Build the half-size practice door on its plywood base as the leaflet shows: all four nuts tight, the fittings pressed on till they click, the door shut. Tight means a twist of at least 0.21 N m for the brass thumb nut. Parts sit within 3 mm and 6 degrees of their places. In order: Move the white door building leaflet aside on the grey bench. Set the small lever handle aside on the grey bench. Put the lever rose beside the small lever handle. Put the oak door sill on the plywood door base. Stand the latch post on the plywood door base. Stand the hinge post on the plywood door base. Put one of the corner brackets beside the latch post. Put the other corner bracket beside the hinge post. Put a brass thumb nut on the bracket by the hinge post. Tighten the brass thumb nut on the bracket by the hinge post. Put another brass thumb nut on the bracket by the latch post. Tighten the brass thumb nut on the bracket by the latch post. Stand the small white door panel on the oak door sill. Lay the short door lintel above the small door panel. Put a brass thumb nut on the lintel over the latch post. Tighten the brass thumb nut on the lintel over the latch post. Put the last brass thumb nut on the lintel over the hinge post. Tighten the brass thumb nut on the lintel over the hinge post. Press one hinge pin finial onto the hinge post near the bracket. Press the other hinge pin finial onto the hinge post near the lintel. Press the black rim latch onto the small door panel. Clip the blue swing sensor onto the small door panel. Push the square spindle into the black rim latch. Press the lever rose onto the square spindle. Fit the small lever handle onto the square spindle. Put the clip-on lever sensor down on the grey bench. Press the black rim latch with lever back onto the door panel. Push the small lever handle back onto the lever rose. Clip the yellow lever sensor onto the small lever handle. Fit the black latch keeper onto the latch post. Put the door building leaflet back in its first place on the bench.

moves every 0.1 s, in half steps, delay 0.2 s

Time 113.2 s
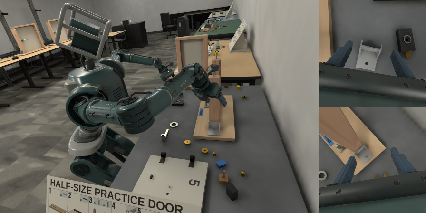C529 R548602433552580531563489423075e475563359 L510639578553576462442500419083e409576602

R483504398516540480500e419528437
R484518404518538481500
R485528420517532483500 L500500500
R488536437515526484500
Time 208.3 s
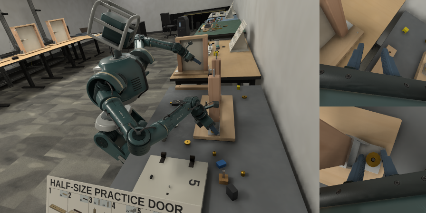C529 R549649445551586511520501402038e466608388 L561612613576564511514500401038e451559632

R496500503502420500500e498452480
R496498503502414500500
R496500503500412500500
R497500505500410500500
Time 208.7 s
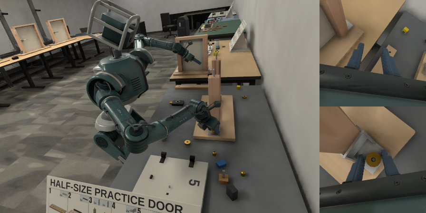C529 R549649445539586533563501422037e465602385 L561612613576564511514500401038e451559632

R494500503500406500500
R494500503500398500500
R494500501502392500500e570488562
R494500501502386498500
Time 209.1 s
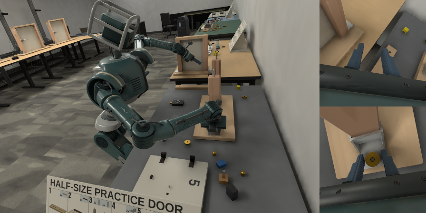C529 R548649446510586550598501480037e471602389 L561612613576564511514500401038e451559632

R493498497500390498500
R493498497500410500500
R495500497500444500485
R500502498498498498500
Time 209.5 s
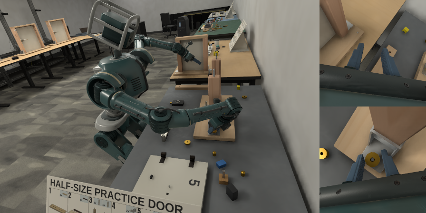C529 R546649446471586543583500556037e487599405 L561612613576564511514500401038e451559632

R502502500498548498500e469510451
R506502501498588498500
R508502501498610500500e425516410
R508502501500614500492e420512417
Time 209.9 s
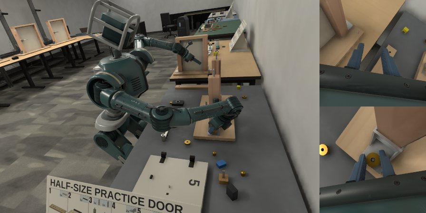C529 R546649446475586545587500549029e489598407 L561612613576564511514500401038e451559632

R508502499500610500500e425506432
R508502497500602502500e438500450
R506502497500594502500e455494466
R503502495500590500500
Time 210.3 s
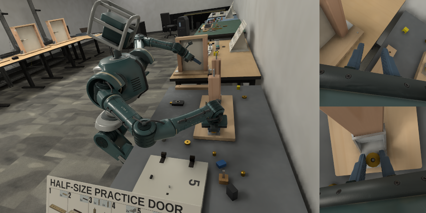C529 R548649446515586549595500470028e473601390 L561612613576564511514500401038e451559632

R503502495500588500500e479522494
R501502496500588502500e486558513
R501502496500580502500e498560523
R501502496500570502500
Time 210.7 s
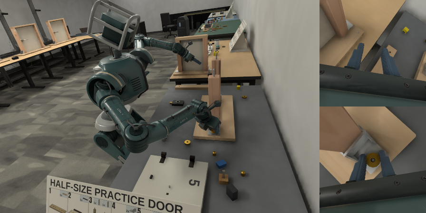C529 R549649445543586529556500417028e465602385 L561612613576564511514500401038e451559632

R500502498502546500500
R498502500502520500500
R498502500
hold
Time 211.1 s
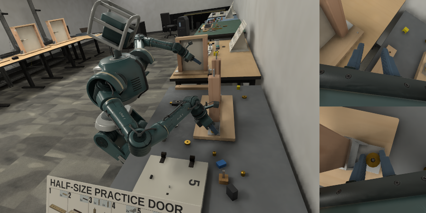C529 R549649444551585509516501401028e466610389 L561612613576564511514500401038e451559632

R498502500500500502515
R498502502500484502509
R498502502500460502500
R499498504502438500500e488468478
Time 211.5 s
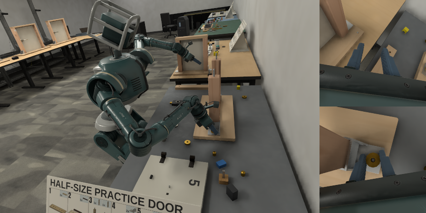C529 R549649445550586509516501401033e466610389 L561612613576564511514500401038e451559632

R499498504502422500500e498448476
R496500503502414500500
R496500503502410500500
R497498505500408498500e528494517
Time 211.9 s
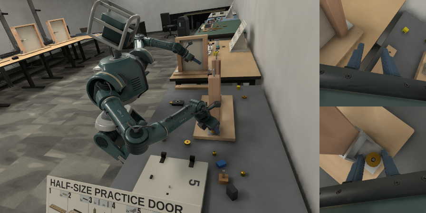C529 R549649445540586532561501420037e465604386 L561612613576564511514500401038e451559632

R495500505500406498500
R492500503500398500500
R492500501500392500500
R494498501500386500500
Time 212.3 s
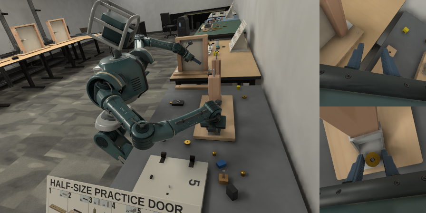C529 R548649446511586550597501477037e470602389 L561612613576564511514500401038e451559632

R493498497500388498500
R495498497502408498500
R497500496500440500485e541478556
R500502498498492500500
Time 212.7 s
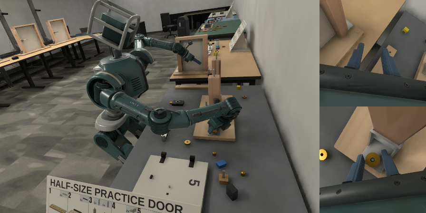C529 R546649446472586543583500555037e487600405 L561612613576564511514500401038e451559632

R502502500498542500500
R505504503500584498500
R507504503498608500500e420520409
R509504502500616500492
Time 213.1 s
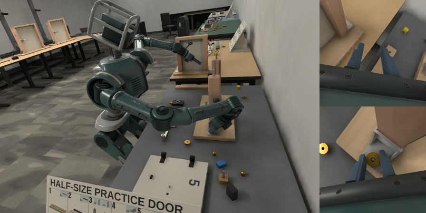C529 R546649446474586544586501551029e489598408 L561612613576564511514500401038e451559632

R508504501500612500500
R506504499500604502500
R506504497500596502500
R506504497500592500500
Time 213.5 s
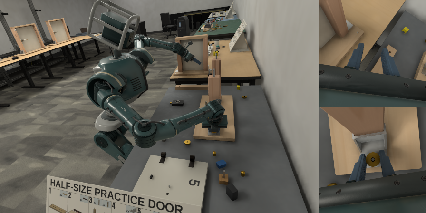C529 R548649446515586549596500471028e473602391 L561612613576564511514500401038e451559632

R504504497500590502500e479520494
R504504497500588502500e488554514
R504504497500582500500e496560525
R502502498502570500514 Le498508502
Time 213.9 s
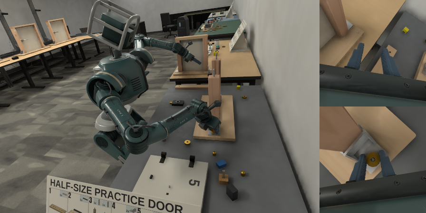C529 R549649445542586529556500417028e465603385 L561612613576564511514500401038e451559632

R500502500502532500509
R500502502500482500500
R500500502500442500500e492468479
R499500504500422500500e497448474
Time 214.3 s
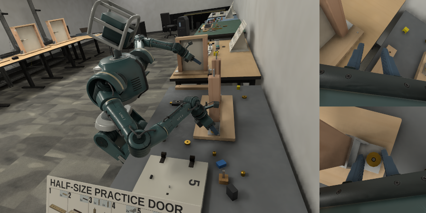C529 R549649445550586513524501403037e465612389 L561612613576565511514500401038e451560632

R497500505502414500500
R496500503502410500500e517480503
R496498503502408500500
R494498503500404500500
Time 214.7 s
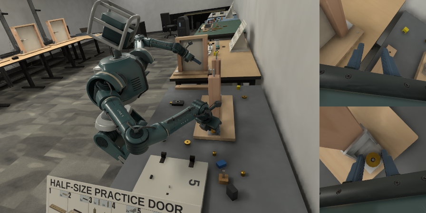C529 R549649446535586538573501431037e465604386 L561612613576564511514500401038e451560632

R492500503500396498500
R492500501500388498500
R494500501500382500500
R494500499500388500500
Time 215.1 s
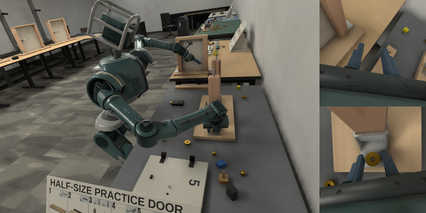C529 R547649446500586551600501498037e474603392 L561612613576564511514500401038e451560632

R493500497500410500500
R497498496500444498485
R500500498500498498500e501492496
R502502500498548500500
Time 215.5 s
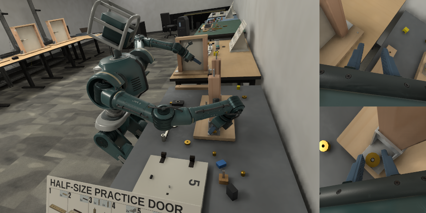C529 R546649446466586539576500566037e490599410 L561612613576565511514500401038e451560632

R507504503498588500500
R508504501498610500500
R508504501498618500492e415516416
R508504499498616500500
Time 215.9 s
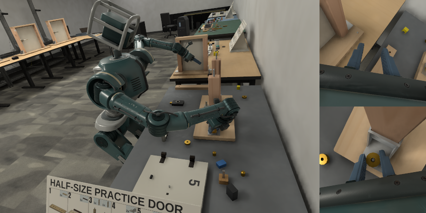C529 R547649446484586549595500530028e485601403 L561612613576564511514500401038e451560632

R508504497500606500500
R506504497500598500500
R504504497500594502500e466514482
R504504497500594502500e476548504
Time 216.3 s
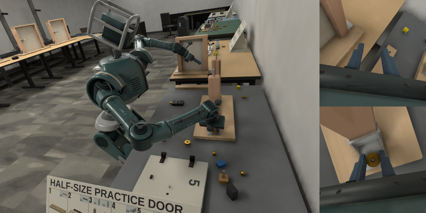C529 R548649446525586545588500452028e469603388 L561612613576564511514500401038e451560632

R501504496500592500500e485576527
R501502496502582500500e496570535
R499502496502566500500
R500502498502538500500
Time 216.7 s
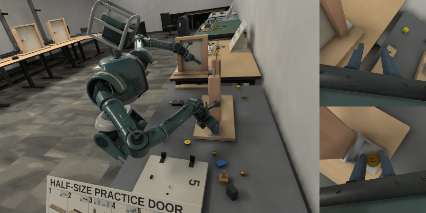C529 R549649445547586520538500407028e464611388 L561612613576565511514500401038e451560632

R498502500502514500500
hold
hold
R498502502502476500515
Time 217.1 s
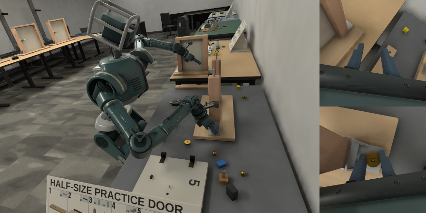C529 R549649444551586508515501401028e465617392 L561612613576564511514500401038e451560632

R497502505502448500509
R497502507502428500500e492454469
R499500504500416500500e506430468
R498500500500410500500e517440483
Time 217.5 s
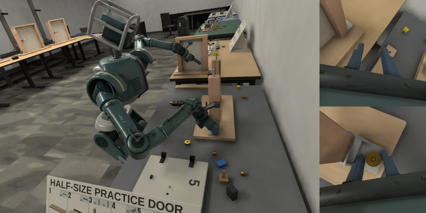C529 R549649445547586521540501408037e463615390 L561612613576564511514500401038e451560632

R496498503502408500500
R495498505502406500500
R494498503502400500500
R494500501500392498500
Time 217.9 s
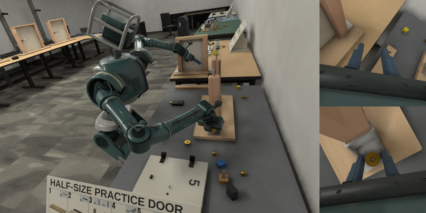C529 R548649446524586545588501452037e467605387 L561612613576564511514500401038e451560632

R492500501500386498500
R492500499500382500500
R495498497500398500500
R497498496500424498485
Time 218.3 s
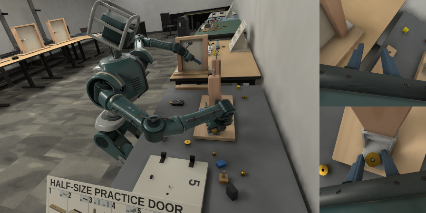C529 R547649446484586549595501531037e480603398 L561612613576564511514500401038e451560632

R497500496500472498500
R500502500500524500500e485500474
R505504503498570500500
R507504503498600500500
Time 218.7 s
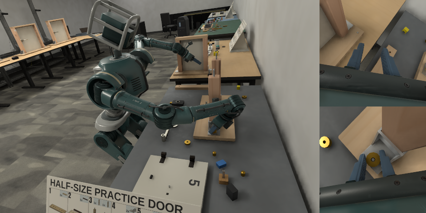C529 R546649446466586539576500565029e491599412 L561612613576564511514500401038e451560632

R508504501500614500492
R508504501500618500500
R508504499500612500500e428506440
R506504497500602500500
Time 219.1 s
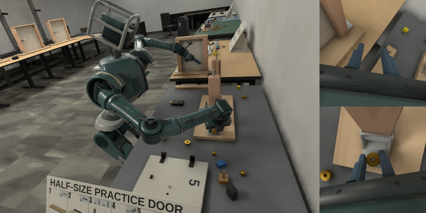C529 R547649446501586551600500498028e478604396 L561612613576564511514500401038e451560632

R506504497500594500500
R504504497500592500500e473532495
R504504497500594500500e481570520
R504504497500588500500e490582536
